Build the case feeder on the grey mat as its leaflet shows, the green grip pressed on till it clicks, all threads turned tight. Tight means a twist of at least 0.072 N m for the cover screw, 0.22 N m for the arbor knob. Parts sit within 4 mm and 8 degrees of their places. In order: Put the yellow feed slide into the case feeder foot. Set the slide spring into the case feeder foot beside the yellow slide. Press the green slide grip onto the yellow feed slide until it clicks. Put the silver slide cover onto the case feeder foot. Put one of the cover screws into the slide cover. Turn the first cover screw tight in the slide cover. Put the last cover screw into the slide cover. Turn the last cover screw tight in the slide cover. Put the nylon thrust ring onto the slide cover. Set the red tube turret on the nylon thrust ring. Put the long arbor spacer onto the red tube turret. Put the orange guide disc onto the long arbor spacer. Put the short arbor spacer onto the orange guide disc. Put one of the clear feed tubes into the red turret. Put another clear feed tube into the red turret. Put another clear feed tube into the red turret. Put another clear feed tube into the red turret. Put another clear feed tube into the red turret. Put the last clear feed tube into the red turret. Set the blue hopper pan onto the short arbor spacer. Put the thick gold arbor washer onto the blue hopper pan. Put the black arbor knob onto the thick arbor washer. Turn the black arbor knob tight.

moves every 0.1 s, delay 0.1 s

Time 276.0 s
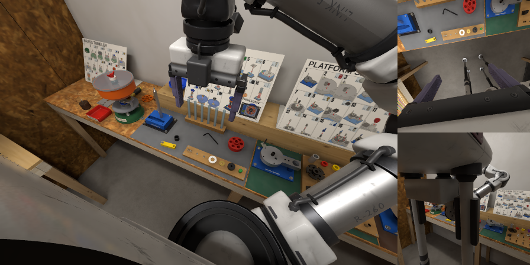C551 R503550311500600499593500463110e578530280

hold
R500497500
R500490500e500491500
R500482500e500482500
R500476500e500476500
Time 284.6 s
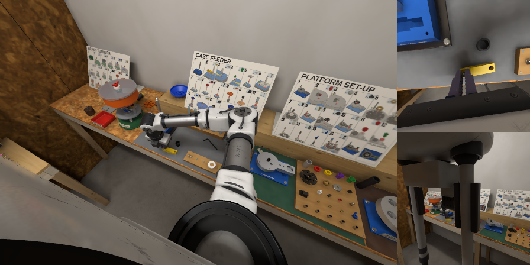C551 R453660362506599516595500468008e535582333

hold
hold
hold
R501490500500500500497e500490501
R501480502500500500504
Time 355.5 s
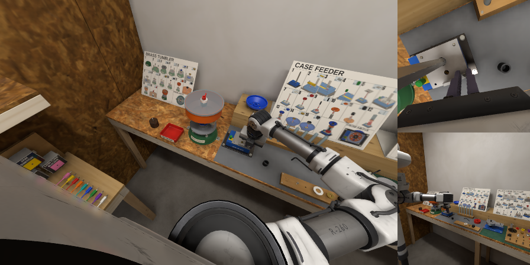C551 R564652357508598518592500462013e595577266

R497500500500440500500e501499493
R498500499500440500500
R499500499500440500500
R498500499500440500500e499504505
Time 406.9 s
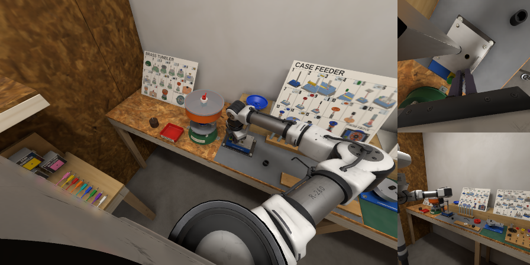C551 R548651365518598506533499406008e586570290

R499500501500463500500e506496488
R499500501500450500500
R498500501500444500500e507494484
R498500501500446500500
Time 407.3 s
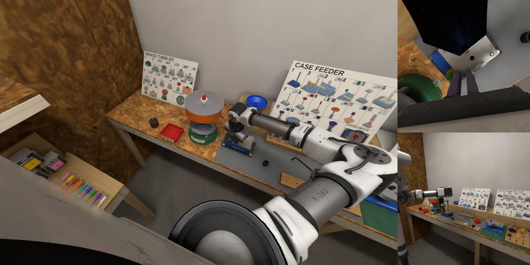C551 R548652365514598513570500428013e588570286

R499499501500455500500
R499500501500469500496e502498494
R500500501500493500500
R500500500500516500496
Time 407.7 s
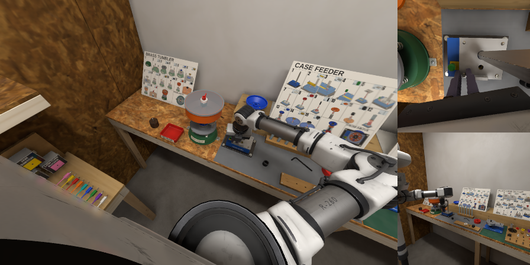C551 R547652366503598519599500486013e590568282

R501500499500537500500
R502500499500549500497e495502513
R502500499500555500500e494502515
R501500498500554500500e493503516
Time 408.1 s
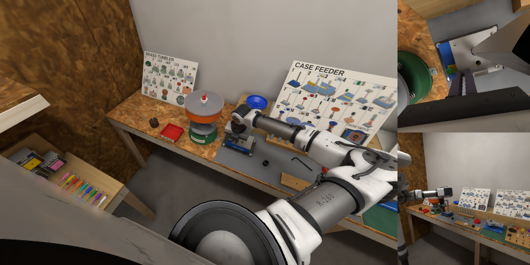C551 R548652366511598515583500444008e589569285

R501500498501546501500
R501500499501533501500
R500500499500518500500
hold
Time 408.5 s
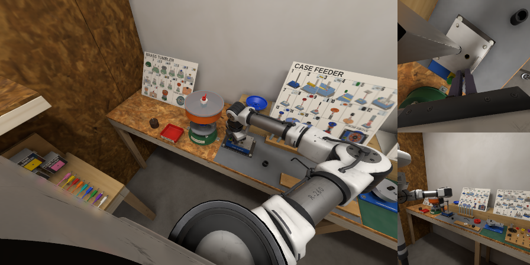C551 R548653365518598506532500405008e586572290

R500500500500501500500e500496500
hold
hold
R500500500500489500505
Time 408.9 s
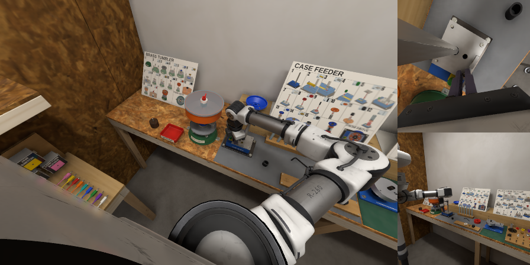C551 R548653365518598505527500404008e586571291

R500500501500476500500
R499500501500461500500e505494489
R499500502500450500500
R499500502500445499500e507495484
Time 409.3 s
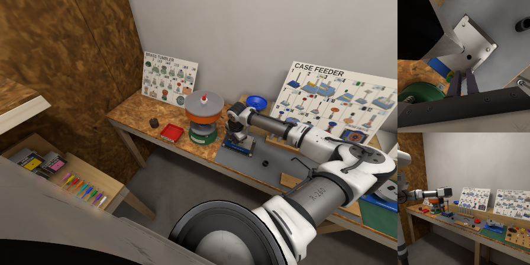C551 R548652365515598512562500422013e588569286

R498499502500446500500
R498500500500455500500e504496489
R498500500500469500496
R500500500500493499500
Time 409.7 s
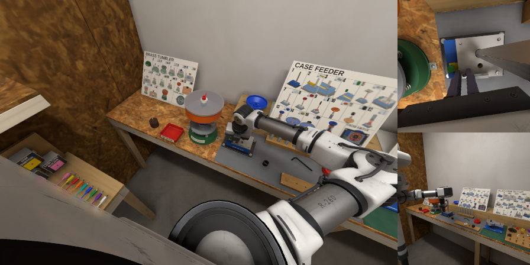C551 R547652366505598519597500474013e590568282

R500500500500516500496
R501500500500537500500
R502500499500549501497e494501514
R502500499500555501500
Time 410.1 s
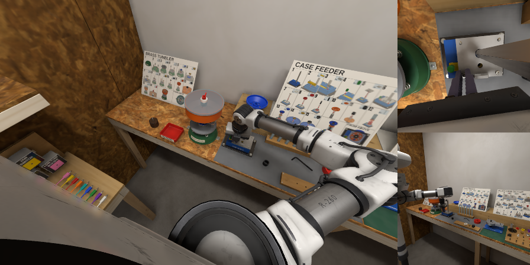C551 R547651366510598517588499452008e589568285

R502500499500554501500e493503516
R501500499501545500500
R501500499501532500505
R500500500501507500500
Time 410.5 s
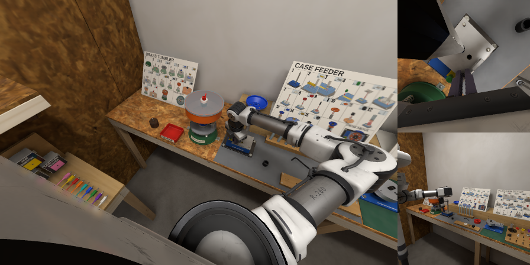C551 R548652365517598508542499409008e587570289

R500500501500483500500
R499500501500463500500e505495489
R499500501500451500500e506491486
R499500501500445500500
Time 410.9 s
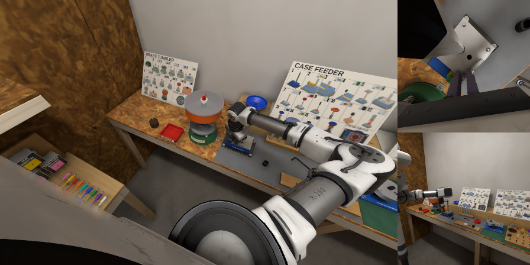C551 R548652365515598512562500422013e588569286

R498500502500445500500
R498500501500455500500e505500488
R498500501500469500496
R500500500500493500500
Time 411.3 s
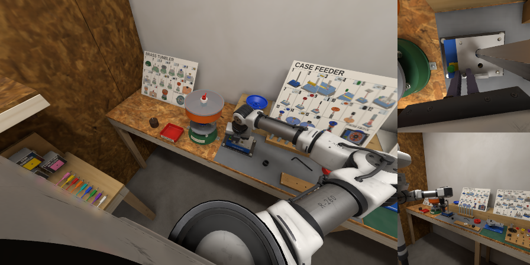C551 R547652366504598519598500480013e590568281

R500501499500516500496e498499505
R501500499500537500500
R502500499500549500497e494499514
R502500499500555500500
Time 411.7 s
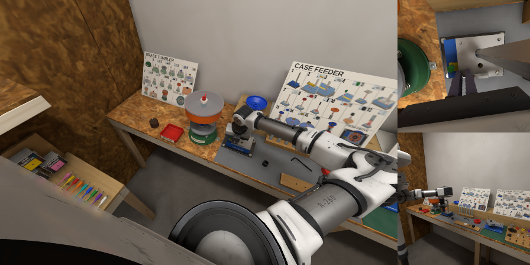C551 R547653366509598517588500452008e589569285

R502500499500554500500e492504517
R501500499500546500500
R501500499501532500505
R500500500501507500500
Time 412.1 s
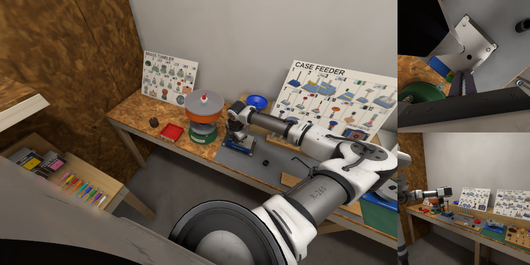C551 R548651365518598506537499407008e586570290

R500500501500483500500e504496493
R500500501500463500500
R499500501500451500500e507494485
R498501501500445500500
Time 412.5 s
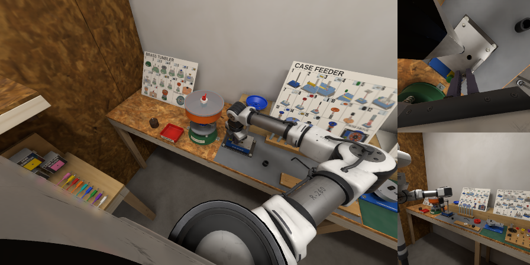C551 R548653365516598510555500416013e587570288

R498499502500445500500e506495485
R498500501500454500500
R499500500500469500496
R500500500500493500500
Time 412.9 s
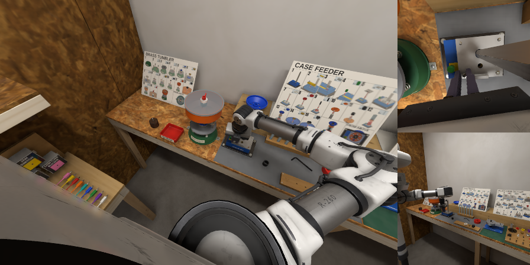C551 R547652366504598519598500480013e590568281

R500500500500516500496e498498505
R501500500500537500500
R502500499500550500497e493500516
R502500499500555500500
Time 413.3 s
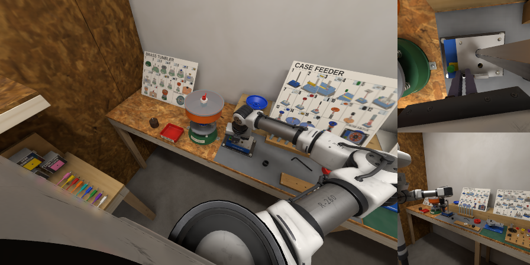C551 R547652366507598518592500461009e589569283

R502500498500554500500e493505516
R501500499501545501500
R501500499501533500500e497503510
R500500499500518500500
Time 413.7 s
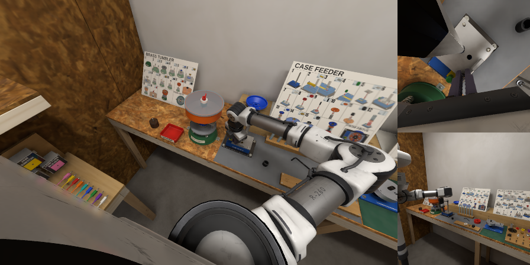C551 R548653365518598507537500407008e586571290

R500500500500507500500
hold
hold
R500500500500488500505
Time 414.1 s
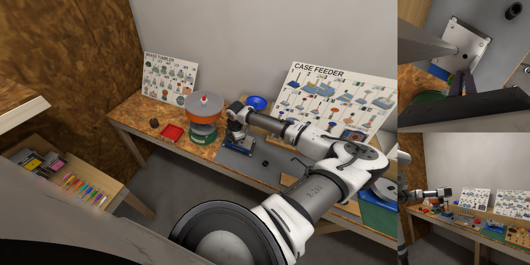C551 R548653365519598505527500404008e586571291

R500500501500476500500
R499500501500461500500e505493489
R499500502500450500500
R499499502500445500500e507494484
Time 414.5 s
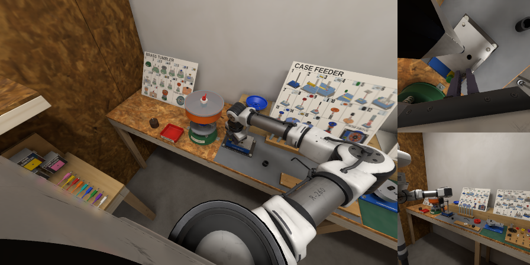C551 R548652365515598512563500422013e588569286

R498499501500446500500
R498500500500455499500
R498501500500469500496
R500500501500493500500e500498499
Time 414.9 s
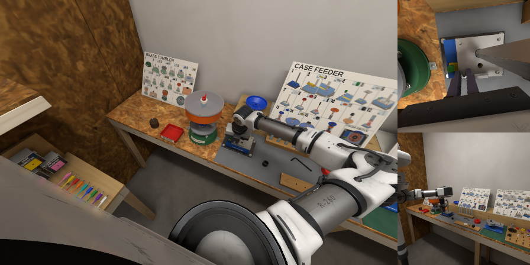C550 R547653366504598519598500480013e590569281

R501500500500516500496
R501500499500537500497e496499510
R502500499500550501500
R502500499500555501500e493502516
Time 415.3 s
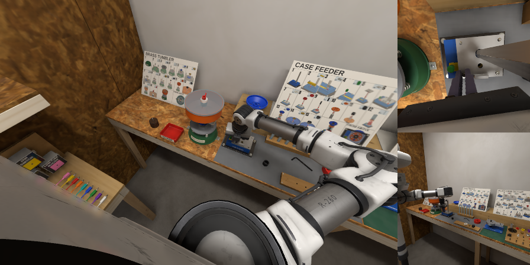C551 R547653366509598517588500453008e589569284

R501500498500554500500
R501500498500545500500
R501500499500532500505
R500500500500507500500e499498502
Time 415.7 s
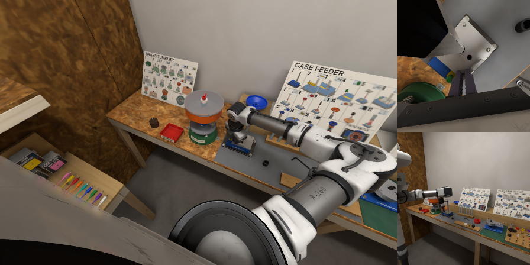C551 R548652365518598507537499407008e586571290

R500500501500483500500
R499500501500463500500
R499500501500451500500e507495485
R498500501500445500500
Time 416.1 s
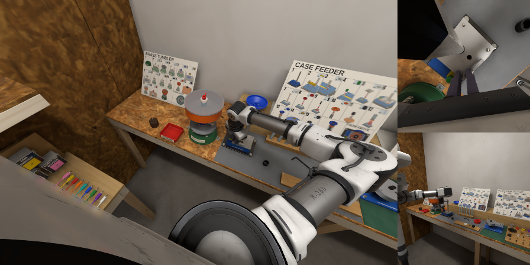C551 R548652365515598511562499422013e588569287

R498500502500445500500e507495484
R498500501500455500500
R499500501500469500496
R500500500500493500500
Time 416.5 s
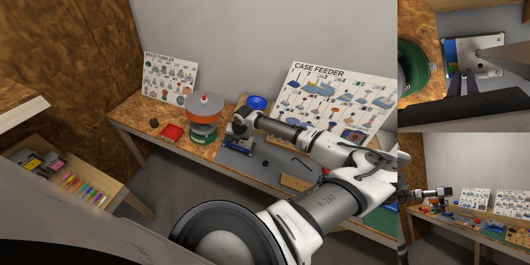C551 R547653366505598518597500475013e590568282

R501500500500516500496e499498503
R501500499500537500500
R501500499500549500500e494499514
R502500499500555500497
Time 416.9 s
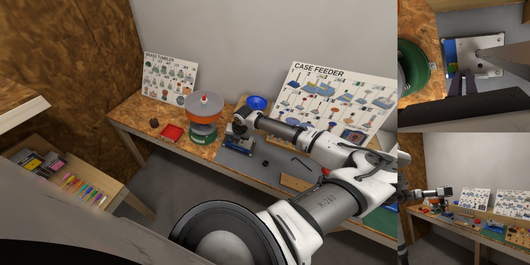C551 R548653366509598517588500452009e589569285

R501500498500554501500e493505515
R501500499501545501500
R501500499501532500505
R500500500500507500500
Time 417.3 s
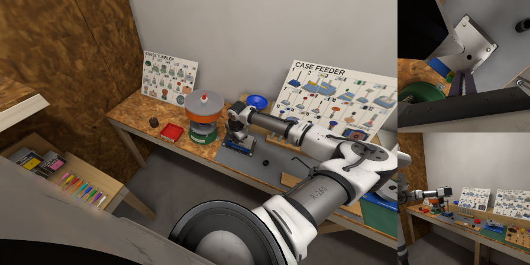C551 R548651365518598507537500407008e586570290

R500500501500483500500e502496496
R499500501500463500500
R499500502500451500500e507492485
R498500501500445500500
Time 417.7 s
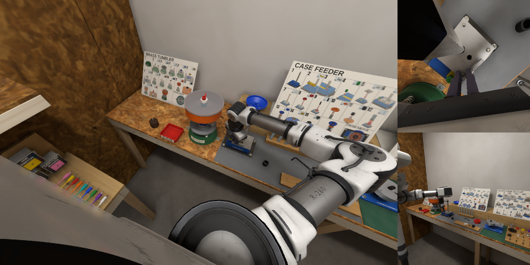C551 R548652365516598510555500416013e587570288

R498499501500445500500
R498500501500455500500e505498488
R499500501500469500496
R500500500500493500500
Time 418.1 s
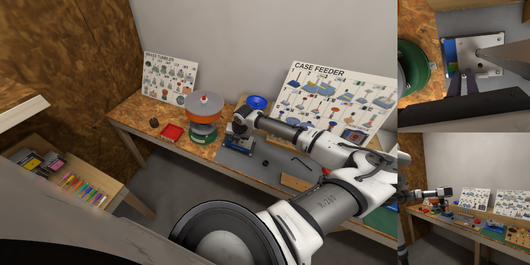C551 R547652366504598519598500480013e590568282

R501500499500516500496
R501500499500537500497e496499510
R502500499500550500500
R502501499500555500500e493502516
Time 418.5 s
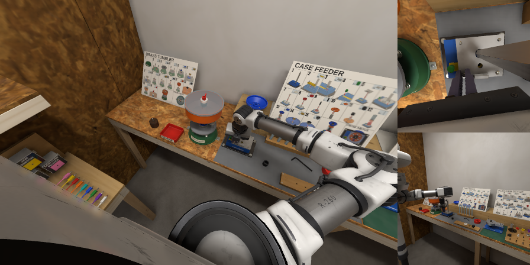C551 R547652366508598517592500461008e589568283

R501501498500554500500
R501501498500545500500
R501500499501533501500e495504510
R500500499501518501500
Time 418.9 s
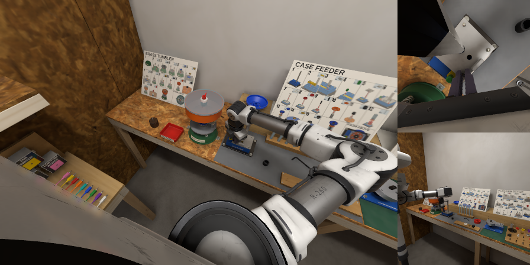C551 R548651365518598507542499409008e586569289

R500500500500507500500
hold
R500500500500500500500
R500500500500498500505
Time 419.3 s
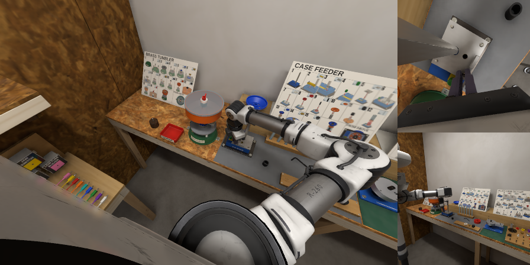C551 R548652365519598505527499404008e586571291

R500500500500489500500
R500500501500476500500
R499500501500462500500e505494489
R499500502500451500500
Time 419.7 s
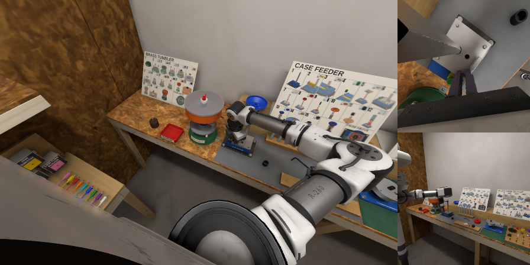C551 R548652365517598508542500409013e587570289

R498500502500445500500e507495484
R498500502500445500500
R498500500500455500500
R498501500500469500496e502499494
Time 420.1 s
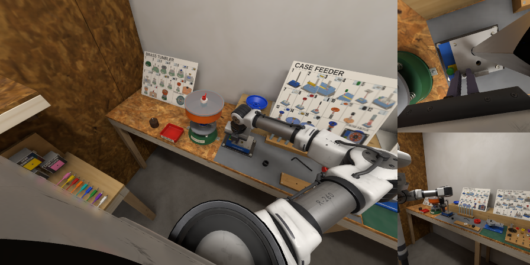C550 R547653366506598518595500469013e590569282

R500500500500493500500
R501500500500516500496
R501500500500537500500
R502500499500550500497e495501513
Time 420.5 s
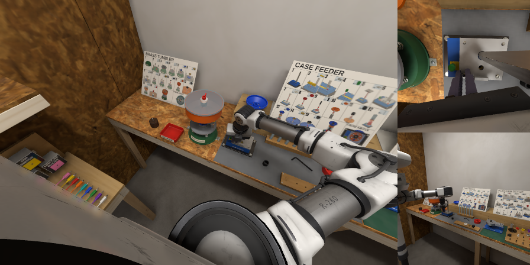C551 R547652366505598519597500475009e590568282

R502500499500555500500
R502500498500554500500e492503517
R501500499501545500500
R501500499501532500505
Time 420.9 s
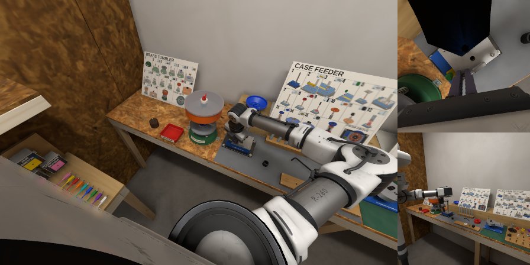C551 R548652365517598509548499412008e586569289

R500500500500507501500
R500500501500483501500e503496494
R499500501500463500500
R499500501500451499500e507493485
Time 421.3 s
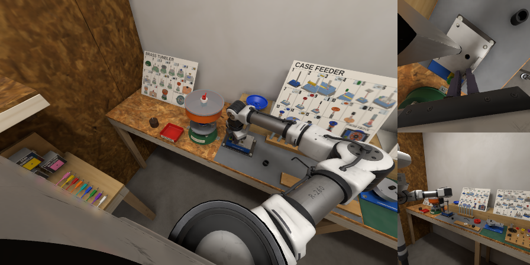C551 R548652365517598507542500409013e587570289

R498500501500445500500
R498499502500445500500e507496484
R498500501500455500500
R499500500500469500496
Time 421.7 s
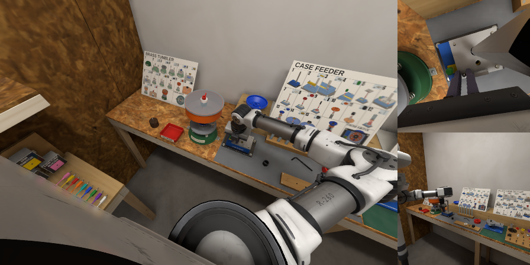C551 R547652366508598517592500460013e589568283

R500501500500493500500e500498499
R501500500500516500496
R501500500500537500500
R501500499500549500497e495503513
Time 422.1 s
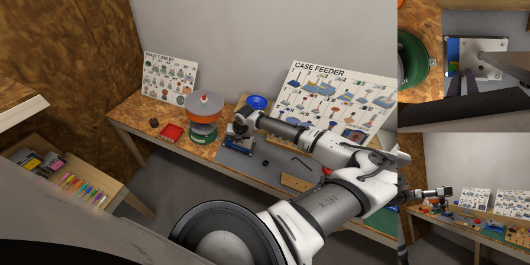C551 R547652366506598518595500469009e589568283

R502500499500555500500e494502515
R501500498500554500500
R501500498501546500500e495505511
R501500499501532500505
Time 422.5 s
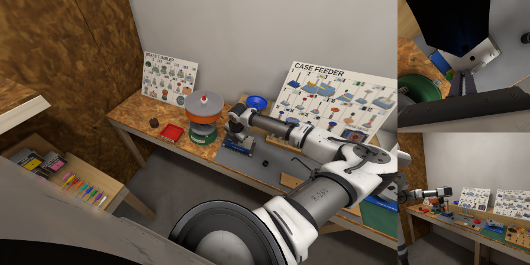C551 R548653365517598509548499412008e587570289

R500500500500507501500
R500500501500483500500e503497494
R499500501500463500500
R499500502500450500500e507493485
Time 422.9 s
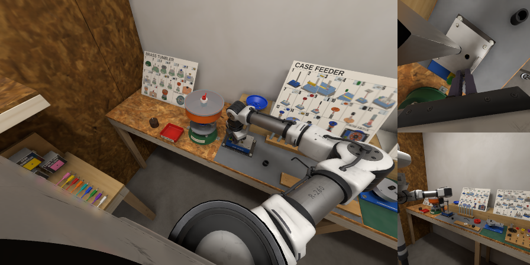C551 R548652365517598509547500412013e587569288

R498499502500445500500
R498499501500446499500e507495484
R498501500500455500500
R499500501500468500496
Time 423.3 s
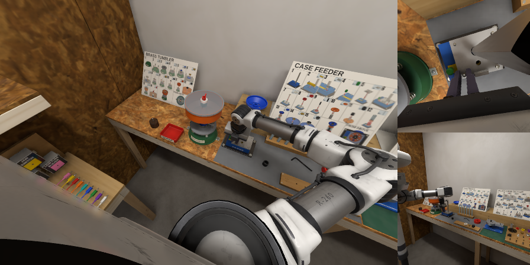C550 R547652366506598518595500468013e590568282

R500500500500493500500e500497499
R500500500500516500496
R501500499500537500497
R502500499500550501500e494502514
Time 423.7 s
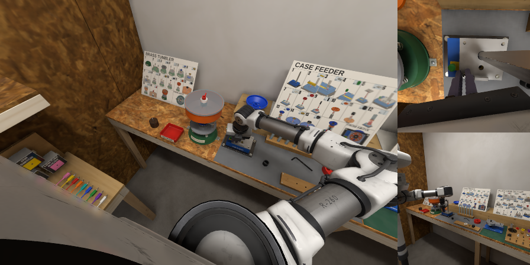C551 R547652366506598518595500469008e589568283

R502500498500556501497
R501500498500554500500
R501500498500545500500e494504513
R500500499500533500500
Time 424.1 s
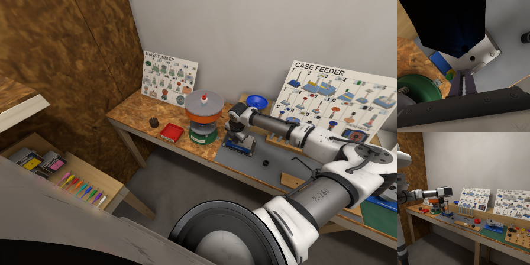C551 R548652365517598509548499412008e586569289

R500500499500518500500
hold
hold
hold
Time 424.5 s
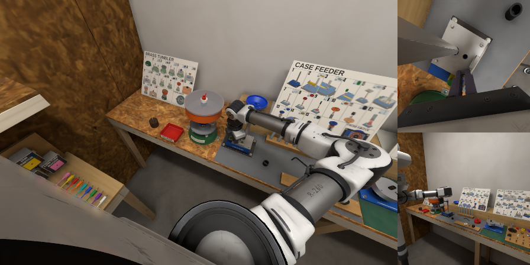C551 R548652365519598505527499404008e586570291

hold
R500500500500489500505
R499500501500476500500
R499500501500461500500e506495488
R499500502500451500500
